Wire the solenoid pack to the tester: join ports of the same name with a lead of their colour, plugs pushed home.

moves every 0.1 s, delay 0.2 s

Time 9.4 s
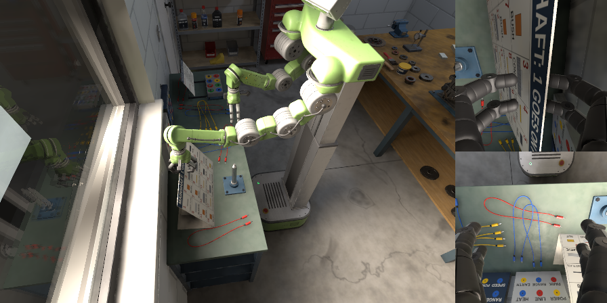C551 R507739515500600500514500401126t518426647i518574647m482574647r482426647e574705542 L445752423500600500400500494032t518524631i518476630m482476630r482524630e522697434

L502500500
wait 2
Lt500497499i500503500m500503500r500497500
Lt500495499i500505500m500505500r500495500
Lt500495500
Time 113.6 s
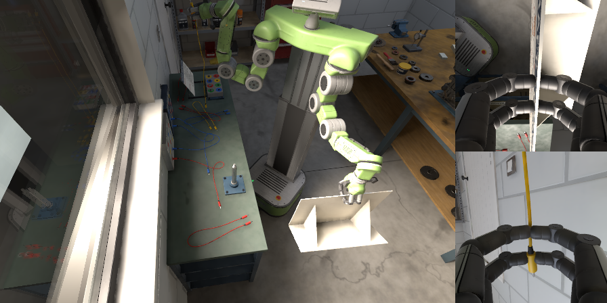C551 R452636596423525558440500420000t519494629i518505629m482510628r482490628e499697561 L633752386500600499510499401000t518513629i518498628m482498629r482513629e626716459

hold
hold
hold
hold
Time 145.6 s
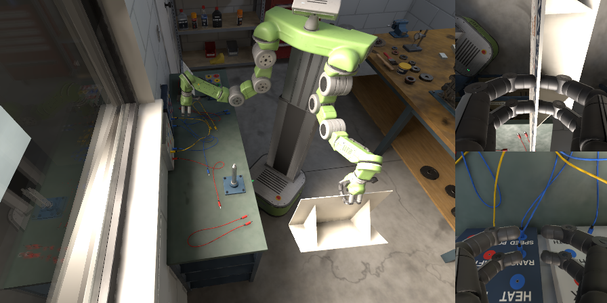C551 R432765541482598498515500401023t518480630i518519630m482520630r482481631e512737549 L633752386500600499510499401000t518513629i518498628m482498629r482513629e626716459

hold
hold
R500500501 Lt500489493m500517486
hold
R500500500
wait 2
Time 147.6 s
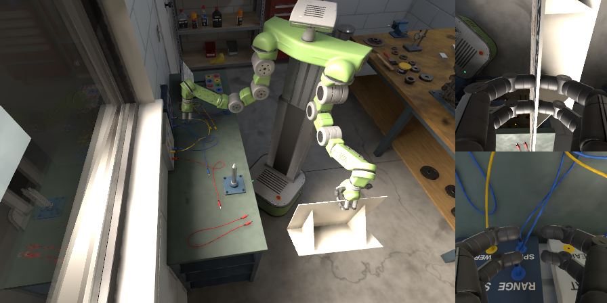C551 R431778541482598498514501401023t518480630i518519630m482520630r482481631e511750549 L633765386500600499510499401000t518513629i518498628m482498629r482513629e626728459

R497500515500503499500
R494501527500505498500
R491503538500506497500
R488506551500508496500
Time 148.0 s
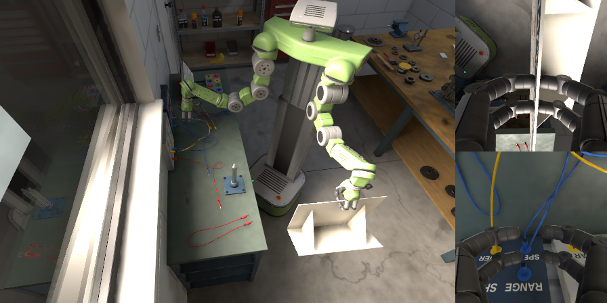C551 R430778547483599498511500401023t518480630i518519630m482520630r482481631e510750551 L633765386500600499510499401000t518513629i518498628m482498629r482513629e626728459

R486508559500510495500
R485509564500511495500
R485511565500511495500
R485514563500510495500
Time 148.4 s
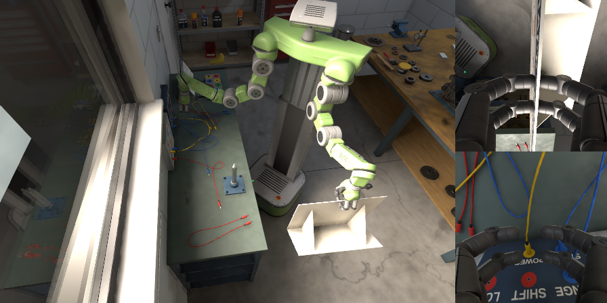C551 R424781569490600499498499400023t518480630i518519630m482520630r482481631e502746559 L633765386500600499510499401000t518513629i518498628m482498629r482513629e626728459

R486517560500510495500
R488517553500509496500
R491515543500507497500
R494511530500505499500
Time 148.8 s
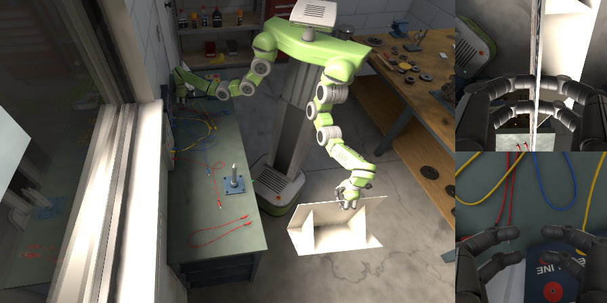C551 R419788594498600499484499401023t518480630i518519630m482520630r482481631e492740570 L633765386500600499510499401000t518513629i518498628m482498629r482513629e626728459

R496508519501503500500
R498504508
hold
R501499500
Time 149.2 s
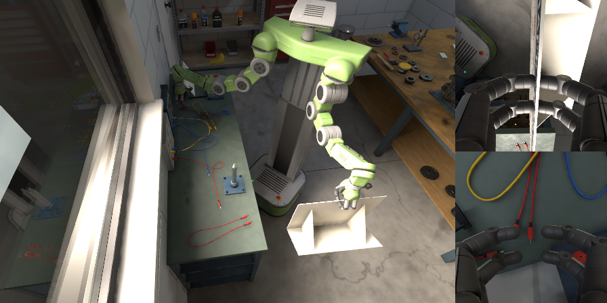C551 R416792603500600499479499402023t518480630i518519630m482520630r482481631e488736575 L633765387500600499510499401000t518513629i518498628m482498629r482513629e626728459

hold
hold
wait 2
R502499499
hold
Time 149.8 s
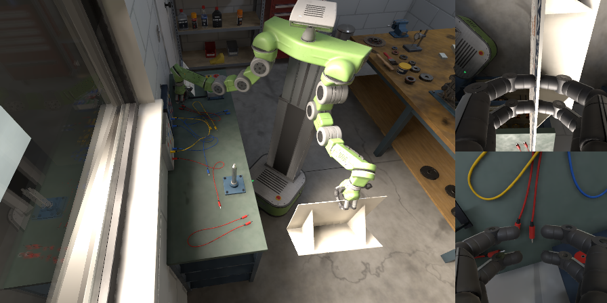C551 R416792603499600500479500402023t518480630i518519630m482520630r482481631e488737575 L633765386500600499510499401000t518513629i518498628m482498629r482513629e626728459

hold
hold
R501506501500501500500
R500514500
R500526499
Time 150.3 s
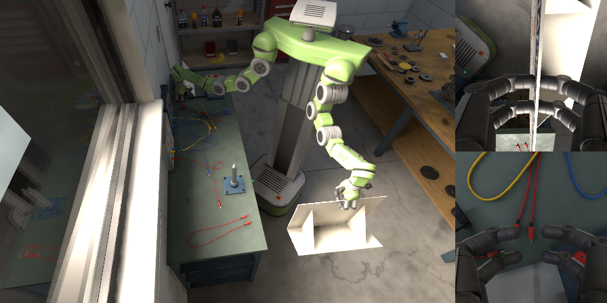C551 R416792602499600500479500402023t518480630i518519630m482520630r482481631e488737575 L633765386500600499510499401000t518513629i518498628m482498629r482513629e626728459

R500533498500501500500
R501534498
R500528498500501500500
R500520497
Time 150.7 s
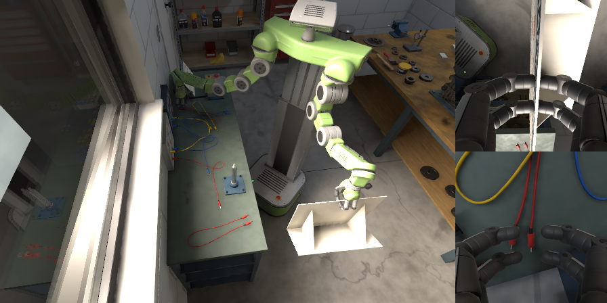C551 R416804602500600500477500403023t518480630i518519630m482520630r482481631e488739574 L633765386500600499510499401000t518513629i518498628m482498629r482513629e626728459

R500512495
R500507492
R499504491
R500504491
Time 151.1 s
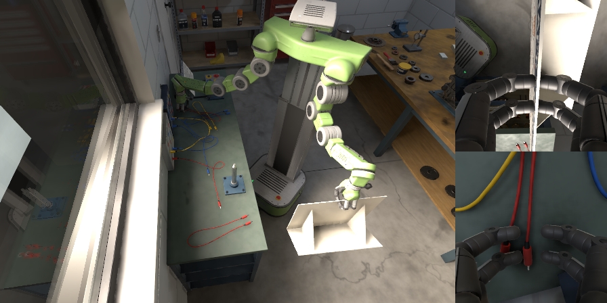C551 R416811600501600500477500403023t518480630i518519630m482520630r482481630e487739574 L633765386500600499510499401000t518513629i518498628m482498629r482513629e626728459

R500505492
R500505495
R501504498
R501502500
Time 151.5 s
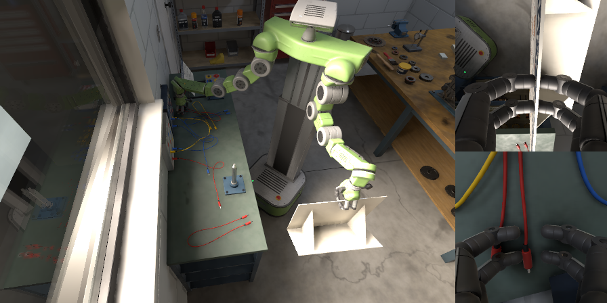C551 R415813596500600500477500403023t518480630i518519630m482520630r482481630e487739572 L633765386500600499510499401000t518513629i518498628m482498629r482513629e626728459

Rt500501501
Ri500500501
Rm500500501
hold
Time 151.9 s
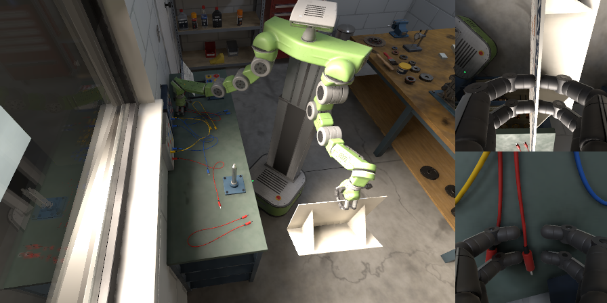C551 R415813596500600500477500403022t518481630i518519630m482519630r482481630e487739572 L633765386500600499510499401000t518513629i518498628m482498629r482513629e626728459

Ri500499501m500499501r500501501
Rt500505500i500495500m500495500r500505500
hold
Ri500495500m500495500r500505500
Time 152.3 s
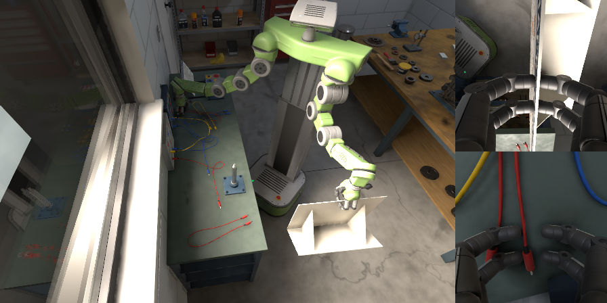C551 R415813596500600500477500403021t518481631i518518631m482519631r482481631e487739572 L633765386500600499510499401000t518513629i518498628m482498629r482513629e626728459

Rt500503500i500495500m500495500r500505500
hold
Rt500503500i500496500m500500501r500499500
Rt500503500i500496500m500501500r500499500
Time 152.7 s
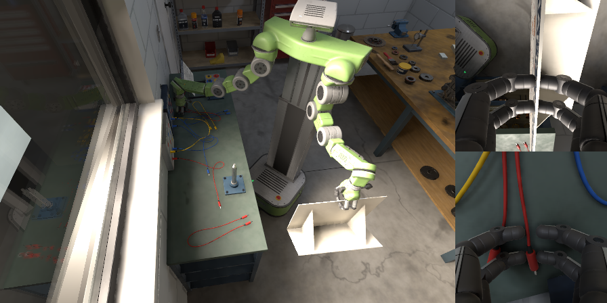C551 R415813596500600500477500403009t518487630i518512630m482513630r482487630e487739572 L633765386500600499510499401000t518513629i518498628m482498629r482513629e626728459

Rt500503500i500496500
Rt500504500i500496500
Ri500496501
Rt500504501i500496501
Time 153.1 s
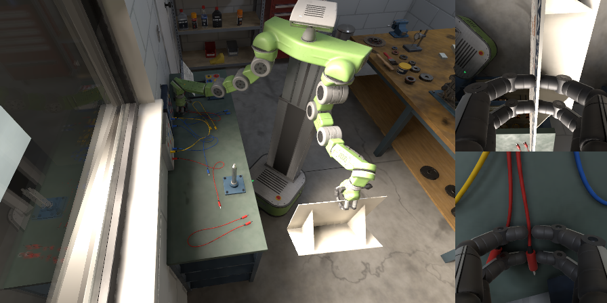C551 R415813596500600500477500403001t518490630i518507630m482513630r482487630e487739572 L633765386500600499510499401000t518513629i518498628m482498629r482513629e626728459

Rt500504500i500495500
Rt500501499i500498499m500498500r500502500
Rt500510493i500484489m500484492r500516492
Rt500518486i500474478m500474481r500526481
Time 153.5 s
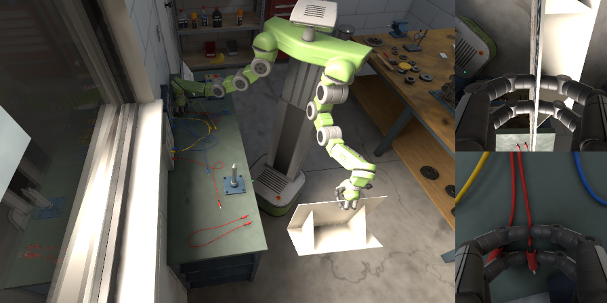C551 R415813596500600500477500403000t518492631i518507632m482514630r482486630e487739572 L633765386500600499510499401000t518513629i518498628m482498629r482513629e626728459

Rt500522481i500469470m500470474r500530474
Rt500521482i500468471m500471475r500529475
Rm500471477r500529477
Rt501521483i500469472
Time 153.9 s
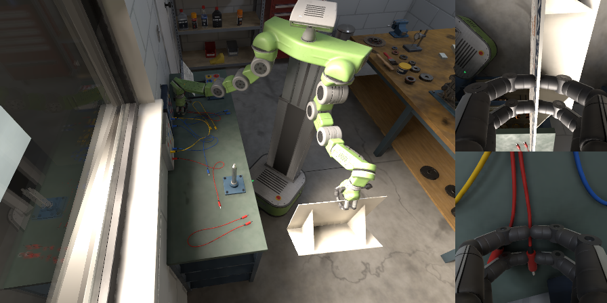C551 R415813596500600500477500403000t517493630i518506630m482510628r482489628e487739572 L633765386500600499510499401000t518513629i518498628m482498629r482513629e626728459

Ri500470473
hold
hold
Ri500469472
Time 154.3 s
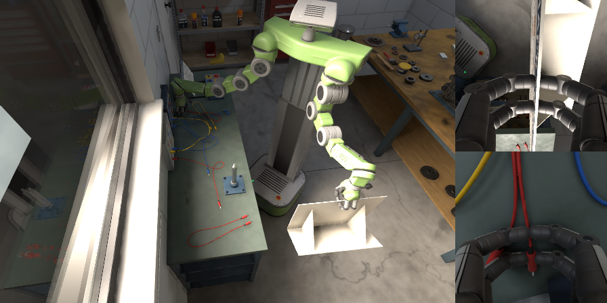C551 R415813596500600500477500403000t517493630i518505630m482510628r482490628e487739572 L633765386500600499510499401000t518513629i518498628m482498629r482513629e626728459

hold
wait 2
R502499500
R502495500
R502489500500500502500t501521482i500469471
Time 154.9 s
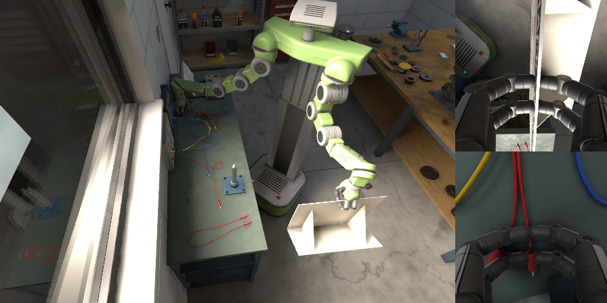C551 R415813596500600500477500403000t517493630i518505630m482510628r482490628e487739572 L633765386500600499510499401000t518513629i518498628m482498629r482513629e626728459

R503481501501501505500r500530477
R506472500502502510500
R508463500504503515500m500470477
R512456500506504520500m500470476r500530476
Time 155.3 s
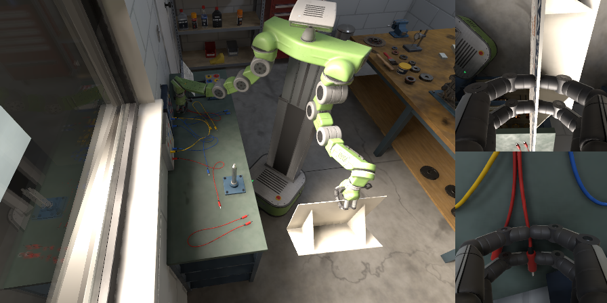C551 R415808596496600501476500403000t517493630i518505630m482510628r482490628e493744570 L633765386500600499510499401000t518513629i518498628m482498629r482513629e626728459

R514450500507505524500t501522481
R516446500508505527500
R516443500509505528500i500468470
R516441500509505527500
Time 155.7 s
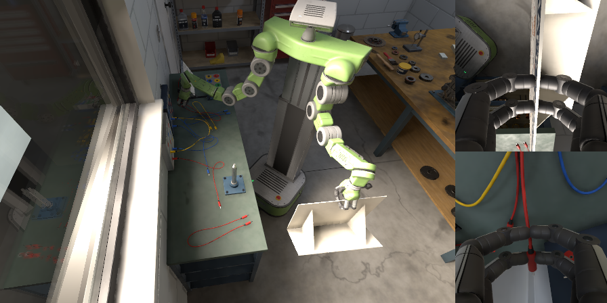C551 R419789596467594510470500404000t518493631i518505630m482510629r482490629e511755565 L633765386500600499510499401000t518513629i518498628m482498629r482513629e626728459

R514439499508504524500
R513438500507503520500
R512437500506502516500
R511437501505502512500
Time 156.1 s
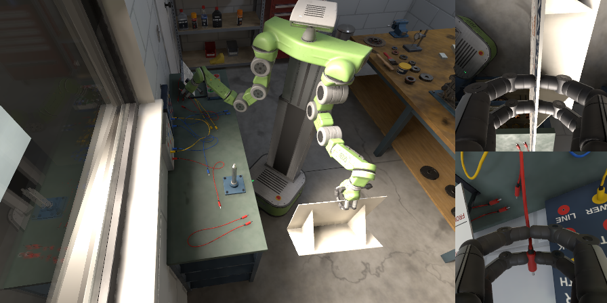C551 R424765596437574523465500406000t518493631i518505630m482510629r482490629e525760560 L633765386500600499510499401000t518513629i518498628m482498629r482513629e626728459

R510436502504501510500
R510435502503500508500
R511435502503500507500
R510435501503501507500
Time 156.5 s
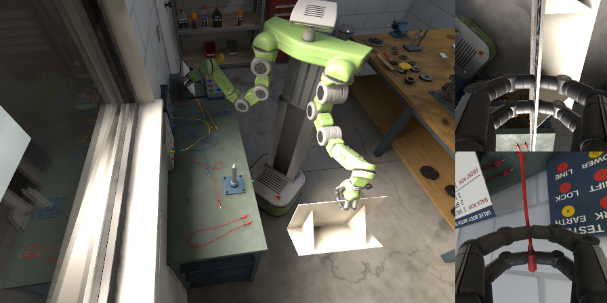C551 R428738596426561529463500407000t518493631i518505630m482510629r482490629e522756561 L633765386500600499510499401000t518513629i518498628m482498629r482513629e626728459

R509435501502502506500
R508434501502503504500
R507434501501504503500
R506434500501505502500
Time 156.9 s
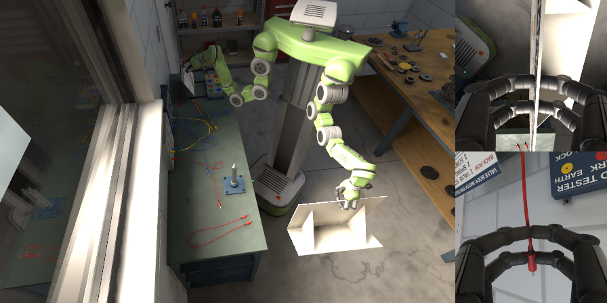C551 R432711596422553533461500408000t518493631i518505630m482510629r482490629e511745565 L633765386500600499510499401000t518513629i518498628m482498629r482513629e626728459

R505434501501506502500
R505433501500506501500
R505433501500506501500
R505433500500507501500
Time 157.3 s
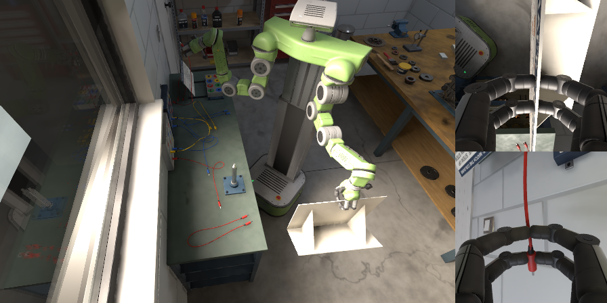C551 R434684596423550539455500411000t518493631i518505630m482510629r482490629e501723566 L633765386500600499510499401000t518513629i518498628m482498629r482513629e626728459

R505434500500507500500
R505439500500506500500
R504445501501506501500
R503455501501505501500
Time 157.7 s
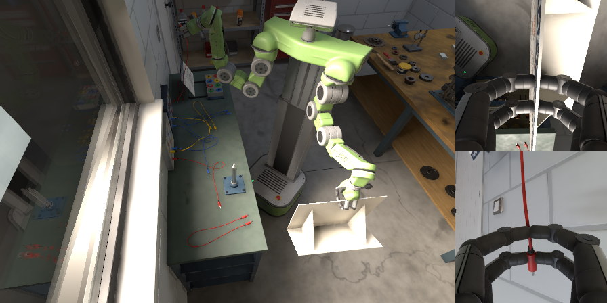C551 R436656596427551546446500416000t518493631i518505630m482510629r482490629e497697564 L633765386500600499510499401000t518513629i518498628m482498629r482513629e626728459

R503464501500504500500
R503475501
R502483501500501501500
R501492501501501501500
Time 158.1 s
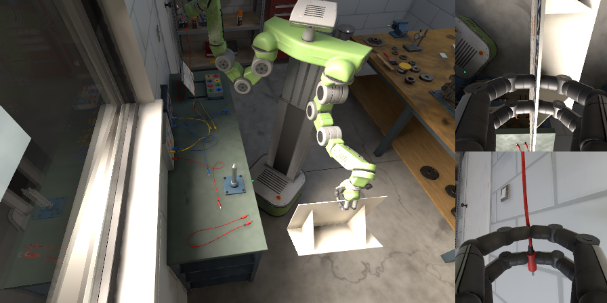C551 R437639596431551551441500419000t518493631i518505630m482510629r482490629e496681562 L633765386500600499510499401000t518513629i518498628m482498629r482513629e626728459

R501497501
hold
hold
hold
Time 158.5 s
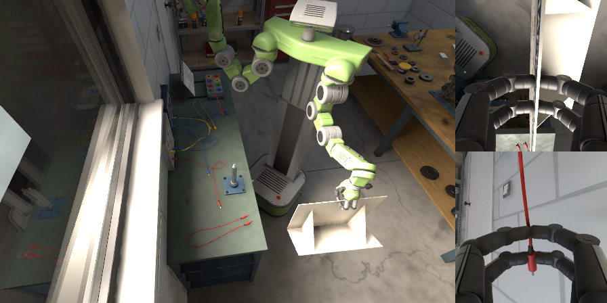C551 R437636596431550552440500420000t518493631i518505630m482510629r482490629e495680561 L633765386500600499510499401000t518513629i518498628m482498629r482513629e626728459

R501500502
R501500503
R501500503
R501500502
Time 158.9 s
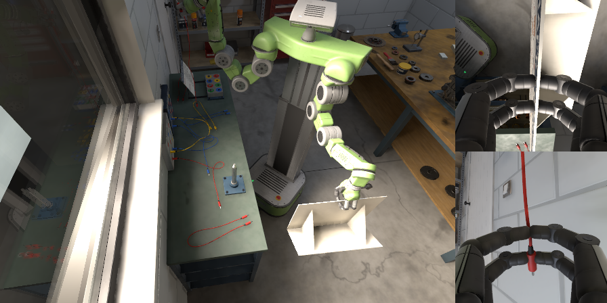C551 R437636596431550552440500420000t518493631i518505630m482510629r482490629e495680562 L633765386500600499510499401000t518513629i518498628m482498629r482513629e626728459

hold
hold
hold
hold
